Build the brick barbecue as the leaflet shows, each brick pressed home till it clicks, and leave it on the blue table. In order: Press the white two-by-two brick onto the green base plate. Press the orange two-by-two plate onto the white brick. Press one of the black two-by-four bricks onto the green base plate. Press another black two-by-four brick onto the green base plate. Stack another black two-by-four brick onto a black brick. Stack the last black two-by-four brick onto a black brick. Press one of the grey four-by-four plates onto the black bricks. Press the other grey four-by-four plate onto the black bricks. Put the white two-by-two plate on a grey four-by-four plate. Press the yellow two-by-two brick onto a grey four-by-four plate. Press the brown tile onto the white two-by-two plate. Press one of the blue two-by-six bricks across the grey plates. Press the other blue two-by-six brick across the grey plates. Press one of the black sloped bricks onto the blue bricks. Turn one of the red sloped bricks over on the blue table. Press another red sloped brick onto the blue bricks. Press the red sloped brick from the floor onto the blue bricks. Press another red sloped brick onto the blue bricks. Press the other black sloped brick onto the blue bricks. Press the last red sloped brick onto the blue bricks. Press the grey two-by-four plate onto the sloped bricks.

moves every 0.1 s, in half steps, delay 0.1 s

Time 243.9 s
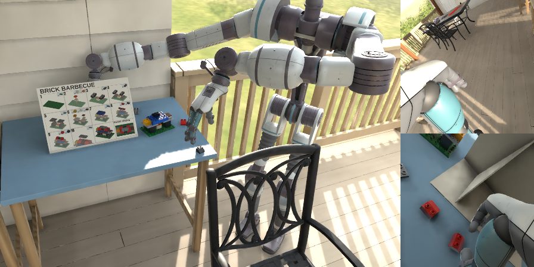C533 R373743665471595508547521414021t524529633i525588635m509554593e478660700 L508666514500600500554500584119t521514652i530370654m506370654e630597495

Re507526479
Re508526476
hold
hold
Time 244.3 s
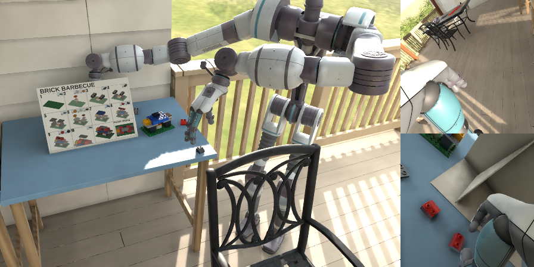C533 R373743665471596507547521414021t524529633i525588635m509554593e479666696 L508666514500600500554500584119t521514652i530370654m506370654e630597495

hold
R500502500
R500516500
R500530500
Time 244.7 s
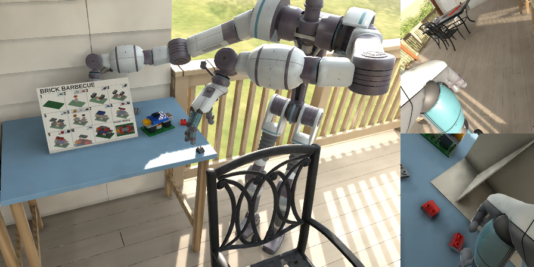C533 R373744665471595508547521414021t524529633i525588635m509554593e480666695 L508666514500600500554500584119t521514652i530370654m506370654e630597495

R500538500
R499536499
R499530499
R500524500
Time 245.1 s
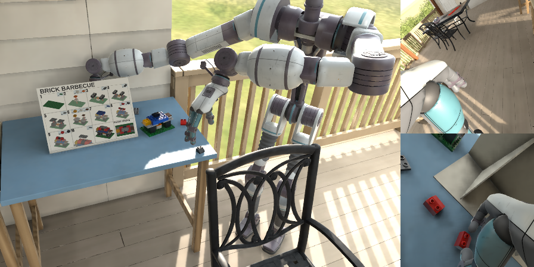C533 R373751665472596508547521414021t524529633i525588635m509554593e479667691 L508666514500600500554500584119t521514652i530370654m506370654e630597495

R500512500
hold
hold
Rt500502500i500498500
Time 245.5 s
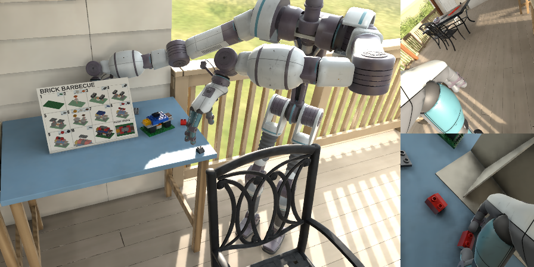C533 R373753665471595508547521414021t524529633i525588635m509554593e478667689 L508666514500600500554500584119t521514652i530370654m506370654e630597495

Rt500505500i500495500
hold
Ri501495500
Rt500497500i500499500
Rt500499499i500498499m500500498
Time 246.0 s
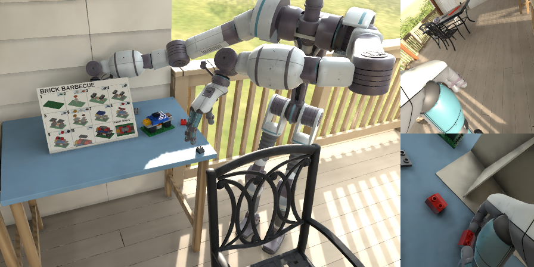C533 R373753665471595508547521414015t524533634i525583636m509554593e478667690 L508666514500600500554500584119t521514652i530370654m506370654e630597495

Rt501501498i501497498m500499496
R500498500t501503499i501496499
R500492500m500500496
R500480500m500500496
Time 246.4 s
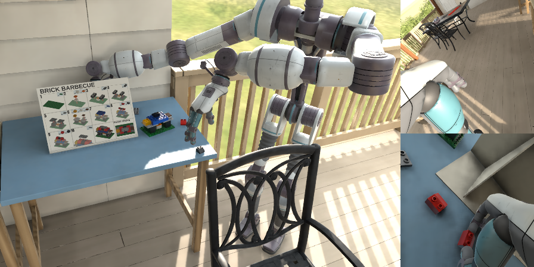C533 R373753665471595508547521414015t525532632i526582635m509554590e478667690 L508666514500600500554500584119t521514652i530370654m506370654e630597495

R499470501t499503500i500496499m500500496
R499464501m500500496
R501468501m500500496
R501480499
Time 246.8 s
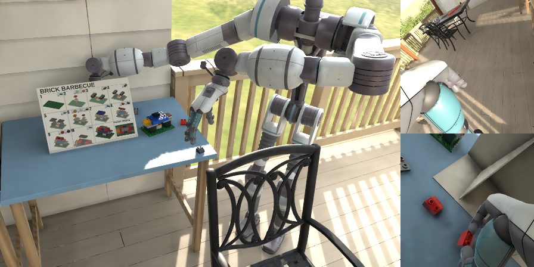C533 R373748665471595508547521414014t524533634i526581635m509554585e479667693 L508666514500600500554500584119t521514652i530370654m506370654e630597495

Rt500503498m500501498
hold
R500502500
R503500500500502500500
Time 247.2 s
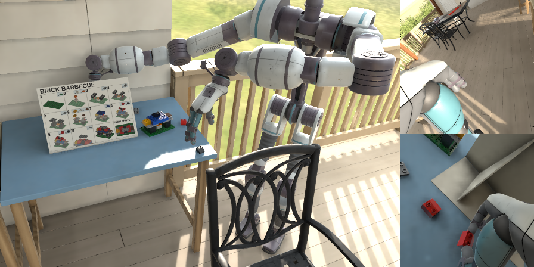C533 R373745665471595508547521414014t524534633i526581636m509555581e479667694 L508666514500600500554500584119t521514652i530370654m506370654e630597495

R518490505500510500500e526530527
R537480509500520497500e550552546
R553474515500528497500e568570551
R568472518499536499500e584578555
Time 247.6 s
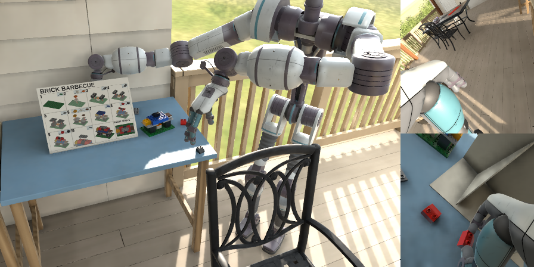C533 R376744665472596510541521411014t524534633i526581636m509555581e484672699 L507667514500600500554500584119t521514652i530370654m506370654e630597495

R582474521497544497500e596576563
R591476526499548496500e602570563
R594476526499548496500
R597476526497550497500
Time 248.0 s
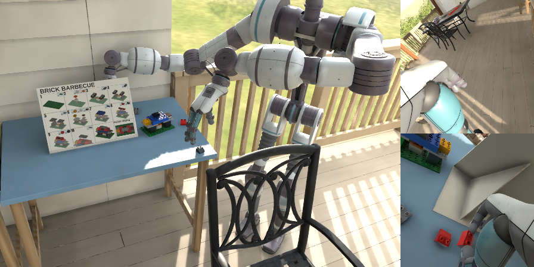C533 R392738670478596517514520403014t524534633i526581636m509555581e503687711 L508667514500600500554500584119t521514652i530370654m506370654e630597495

R600478523496554496500e608552549
R599478519496554496500e604546539
R595476512496550499500
R590476502499550501500
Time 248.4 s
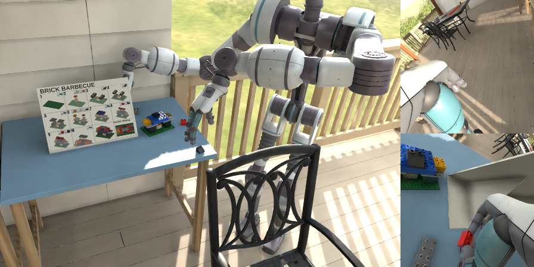C533 R412733674486597521479518404014t524534633i526581636m509555581e524698721 L508667514500600500554500584119t521514652i530370654m506370654e630597495

R588478490500550503500
R583476470501548507500e587550475
R574476450504544510500
R561478430508538511500
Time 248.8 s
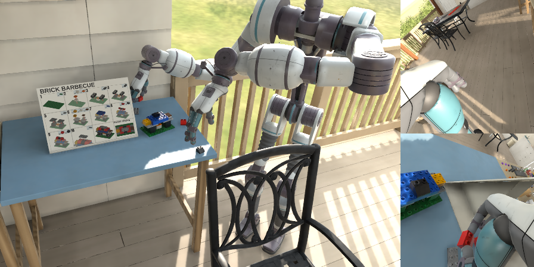C533 R430728673491597524447516417014t524534633i526581636m509555581e544708720 L508666514500600500554500584119t521514652i530370654m506370654e630597495

R548480417510530510500
R540484412508520503500
R534492406507514496500e481520440
R529504406500518492500
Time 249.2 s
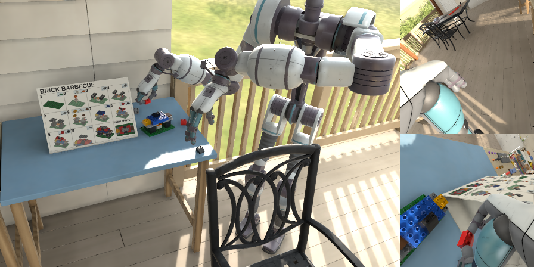C533 R441724658490594532429516432013t524534633i526581636m509555581e550714711 L508666514500600500554500584119t521514652i530370654m506370654e630597495

R521516413495520489500
R512532444495516491500
R506536475496508496500
R503526494
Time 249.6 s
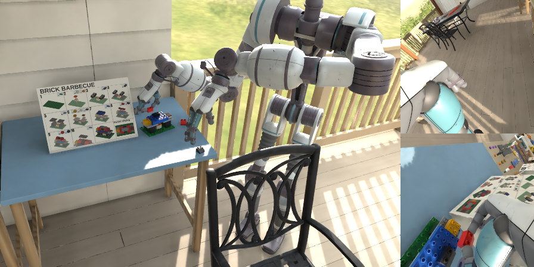C533 R446726641500595531422519441014t524534633i526581636m509555581e548718698 L508666514500600500554500584119t521514652i530370654m506370654e630597495

hold
hold
hold
R504506501499498504500
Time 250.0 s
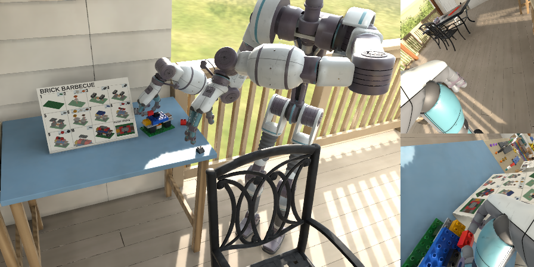C533 R446730641501595530421519441014t524534633i526581636m509555581e549719697 L508666515500600500554500584119t521514652i530370654m506370654e630597495

R507512504496498507500
R508514506497498506500
R506510506 L501498501
R503508503
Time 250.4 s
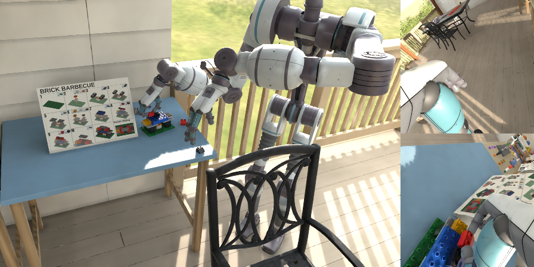C533 R447732641498596529421516440014t524534633i526581636m509555581e554720698 L508666514500600500554500584119t521514652i530370654m506370654e630597495

R500508500
R500506500
hold
hold
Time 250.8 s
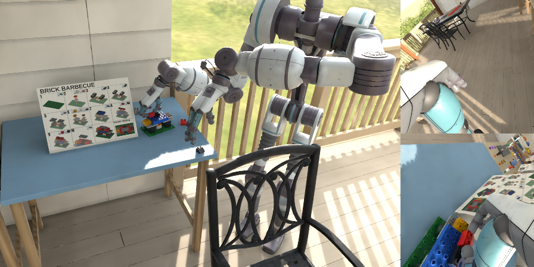C533 R448733641497596529422516440013t524534632i526581636m509555581e554720699 L508666514500600500554500584119t521514652i530370654m506370654e630597495

Rt500501501i501495498
Ri501496498
Rt500501500i500499499
R500504500t500500499i500501500
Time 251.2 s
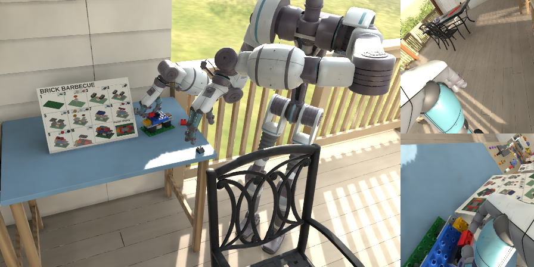C533 R448733641497596529422516440013t524534632i526582636m509555581e554720699 L508666514500600500554500584119t521514652i530370654m506370654e630597495

Rt500499500
Rt500498500
Ri500501500
Rt500496501i499503500
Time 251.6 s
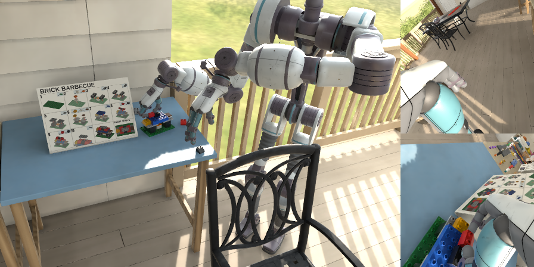C533 R448733641497596529422516440015t524534632i526583636m509555581e554720699 L508666514500600500554500584119t521514652i530370654m506370654e630597495

Rt500494502i499504500
Rt500494501
Ri500501500
R500500500
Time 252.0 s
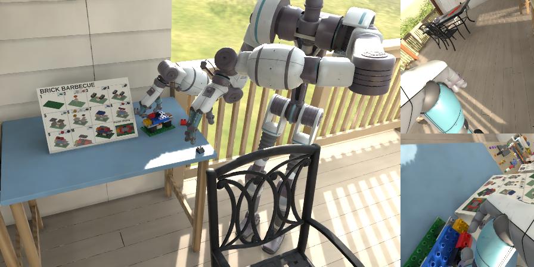C533 R448733641497596529422516440021t524529632i525587636m509555581e554720699 L508666514500600500554500584119t521514652i530370654m506370654e630597495

R500494500t501498501
R500486500
R499484501t500501500i500501499m500500503
R500484500t500503500i500500499m500499507
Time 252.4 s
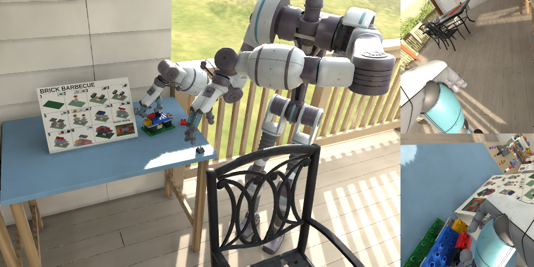C533 R448732641497596529422516440024t524527633i525587636m509555581e554720699 L508666514500600500554500584119t521514652i530370654m506370654e630597495

Rm500500507
R500496500m500500507
Rm500500505
hold
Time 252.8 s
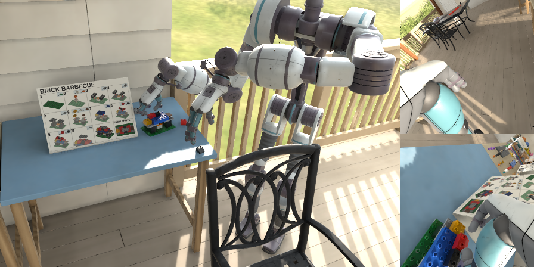C533 R448730641497596529422515440021t524529633i525587635m509554589e553719699 L508666514500600500554500584119t521514652i530370654m506370654e630597495

R500500500497500500500i500498500m500500502
R499500501490500501500t500504500i501495500
R500500503484500501500
R501500504479500501500i501495500
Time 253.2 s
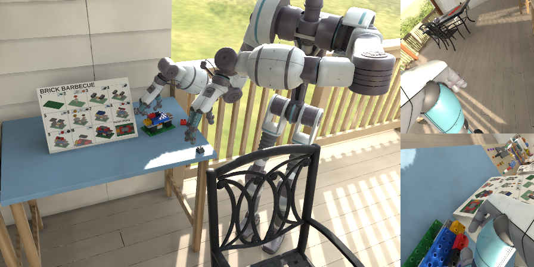C533 R448730641497597526422514440018t524531633i525585635m509554593e554720699 L508666514500600500554500584119t521514652i530370654m506370654e630597495

R500500503477502500500t500502500i501495500
R500500503477502500500i500495500
R500500503479502501500t500502500i500495500
R501502504477500502500t500503500i500495500
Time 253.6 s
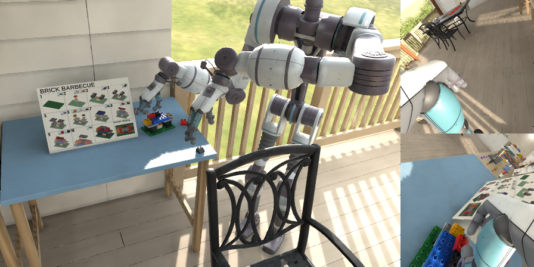C533 R447729641497599511421505439011t524534633i526579635m509554593e559721698 L508666514500600500554500584119t521514652i530370654m506370654e630597495

R500502503479500501500t500504500i501495500e524500513
R500510503486500500500t500504500i501495500e514494529
R500516500t500503500i501495500e506490533
R499520501t499503500i500495500e508494520
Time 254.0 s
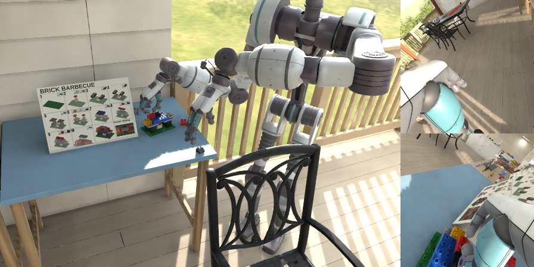C533 R448730641497600498421496439004t524538633i527572635m509554593e563721700 L508666514500600500554500584119t521514652i530370654m506370654e630597495

R497520503t499504500i500495500e508498509
R497522506t500504501i500496501
R497524506t500503501
Rt500503502
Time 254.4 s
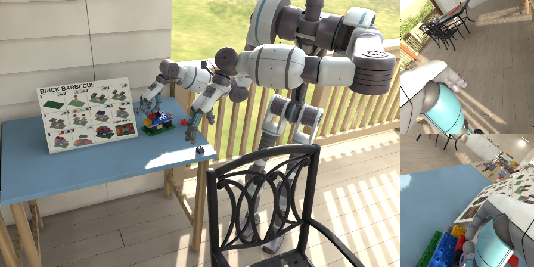C533 R447732641496600497421495439000t524543632i528565634m509554593e564720703 L508666514500600500554500584119t521514652i530370654m506370654e630597495

R497518503t500503501
R500504500
R500488500t500503501
R496468504t500504501
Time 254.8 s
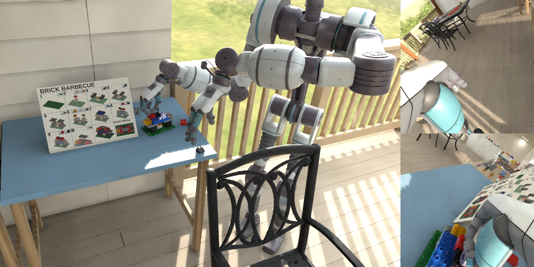C533 R447732642497600497421496439000t524547632i528564634m509554593e563720703 L508667514500600500554500584119t521514652i530370654m506370654e630597495

R491456508t500505500
R494466508t501504497i501495497m500500498
Rt502509494i502490494m500499496
Rt503514492i503486491
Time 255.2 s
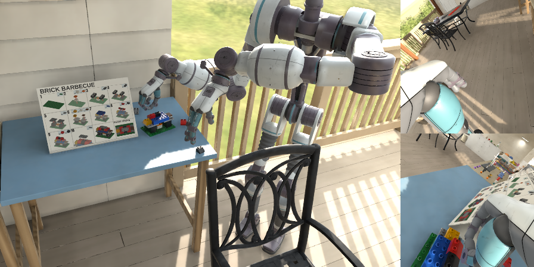C533 R446726643497600497421495439000t524549634i528565636m509554593e560719705 L508666514500600500554500584119t521514652i530370654m506370654e630597495

Rm500500496
Rm500500496
R500500500t502511494i502491494m500500496
Rt501506496i501495497m500500496
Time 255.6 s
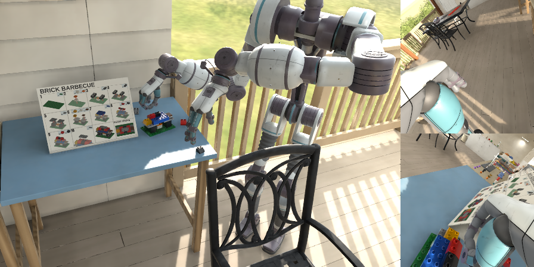C533 R446726643497600497421496439000t524550633i528563634m509554587e560719705 L508666514500600500554500584119t521514652i530370654m506370654e630597495

Rt501502498i501499499m500500496
Rt500499499i500502500m500500496
R511500506503496500500t500497500i500503501m500500498
R538500519506488497500t500491501i499511501m500500504
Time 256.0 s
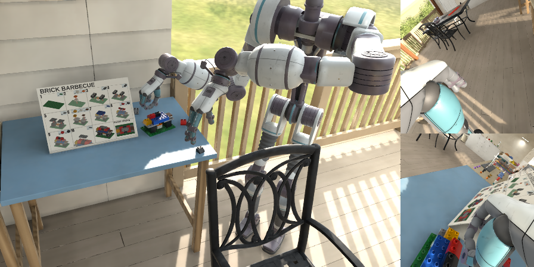C533 R446726643497600497421496439000t524549632i529565635m509554582e560719705 L508666514500600500554500584119t521514652i530370654m506370654e630597495

R564500532510478496500t500486499i498516500m500500508e532486550
R581500541511472495500t500484499i497520500m500501510
R588504543513470493500t500487500
R591506543514468492500
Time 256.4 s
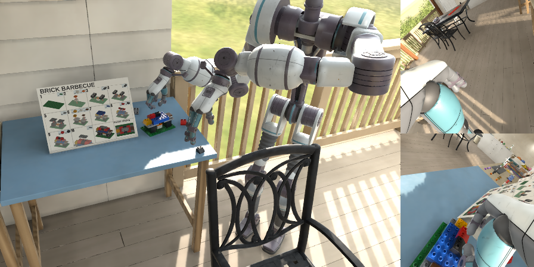C533 R457725649498600503429501429012t524535632i526582635m509554589e565716714 L508666514500600500554500584119t521514652i530370654m506370654e630597495

R591510543514468492500t500497501
R590514544513468490500e550466563
R590520544513468490500e551466556
R588524543513468490500i500499500
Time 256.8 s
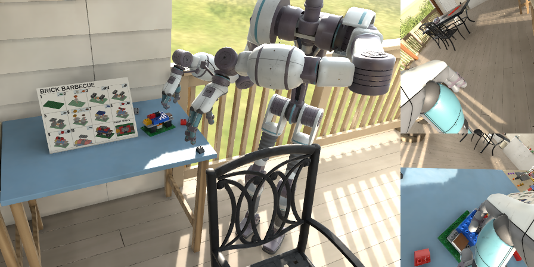C533 R475727658501599513447511416023t524528633i525589635m509555592e576709728 L508666514500600500554500584119t521514652i530370654m506370654e630597495

R588528543514468492500t501501501
R587530541514468492500
R581530538514472492500
R567526532511476492500e539466535
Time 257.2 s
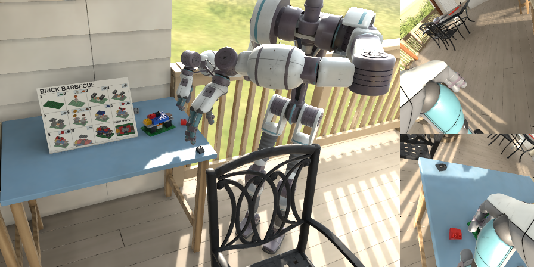C533 R493732667501597523467522408022t524528634i525588635m509555592e587701740 L508666514500600500554500584119t521514652i530370654m506370654e630597495

R546518522507484493500
R524508510
R508504503500498497500
hold
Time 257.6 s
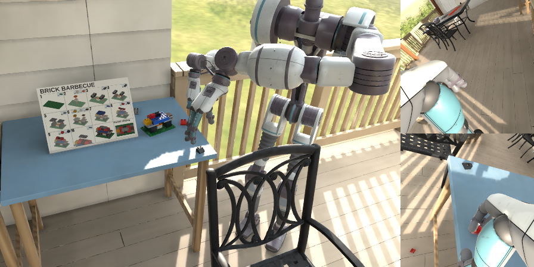C533 R503736673502596528479528406022t524528634i525588635m509555592e593696745 L508666514500600500554500584119t521514652i530370654m506370654e630597495

hold
B497502500
B489507500
B476516500
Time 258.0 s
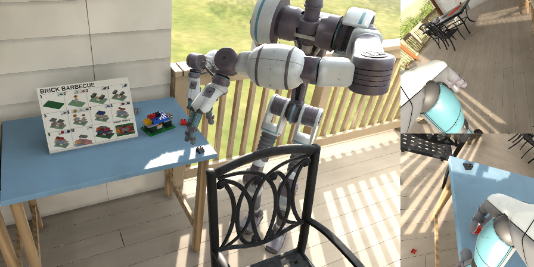C533 R503736673502596528480528406022t524528634i525588635m509555592e594696745 L508666514500600500554500584119t521514652i530370654m506370654e630597495

B464524500
B455530500
B452531501
B454530501
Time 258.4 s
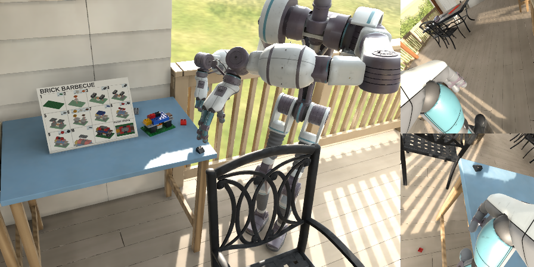C533 R517736679503596528480528406022t524529634i525588635m509555592e607696751 L521667520500600500554500584119t521514652i530370654m506370654e644597501

B461526501
R492504497 B472519500
B486509500
hold
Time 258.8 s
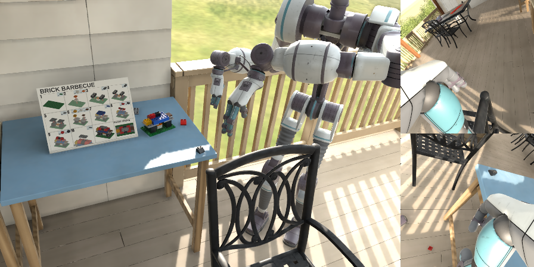C533 R536735687502596528480527406022t525529634i525588635m509555592e625696759 L541666529499600500554500584119t521514652i530370654m506370654e663597509

hold
hold
hold
hold
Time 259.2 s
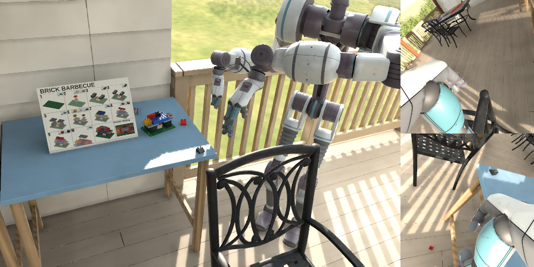C533 R535736687502596528480528406022t525529634i525588635m509555592e626696760 L540667529500600500554500584119t521514652i530370654m506370654e663597510

hold
hold
hold
hold
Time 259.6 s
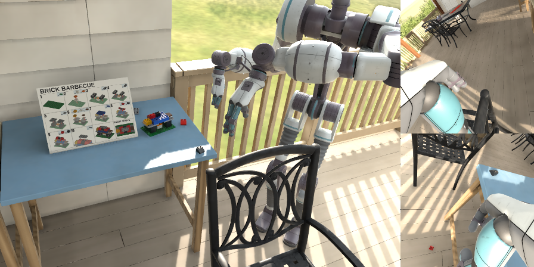C533 R537736687502596528480528406022t525529634i525588635m509555592e626696760 L541666529500600500554500584119t521514652i530370654m506370654e664597510

hold
R499532499497500500500t500497500i500503500e497480523
R494564497493500501500t499496500i499504500e501476524
R490590498490498501500e515492507
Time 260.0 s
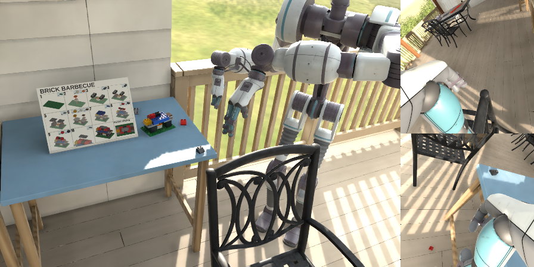C533 R536738687502596527480527406023t524528634i525589635m509555592e626695761 L541666529500600500554500584119t521514652i530370654m506370654e663597510

R489600497487498501500e510496502
R490604496487498501500e503490511
R490602496489498503500
R490604498489498503500
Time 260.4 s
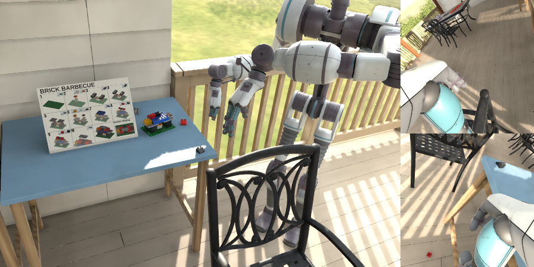C533 R534757686502598521481521404028t524525634i524592635m509555592e626693763 L541666529500600500554500584119t521514652i530370654m506370654e663597510

R489604497487500501500
R490604496487500501500e503528469
R490604496489498503500e501528469
R490604496489498503500e496528467
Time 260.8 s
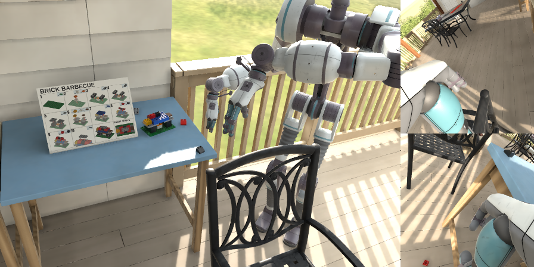C533 R532778685502599513482513403028t524525634i524592635m509555592e626696759 L541666529500600500554500584119t521514652i530370654m506370654e664597510

R489602497489498503500e491528467
R489602497489500503500e485530464
R490604498489498503500e484530463
R490602496489498503500e477532459
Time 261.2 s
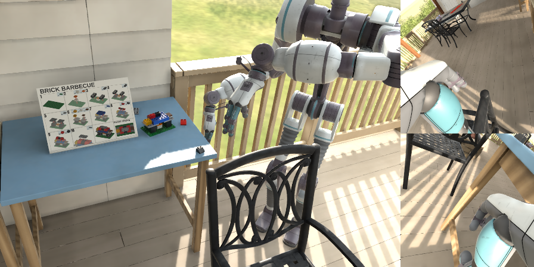C533 R530800684501600505483505402028t524525634i524592635m509555592e623702752 L541667529500600500554500584119t521514652i530370654m506370654e663597510

R490598496490498501500e474532456
R493586498493500501500
R493566498494500503500
R496536499496500501500
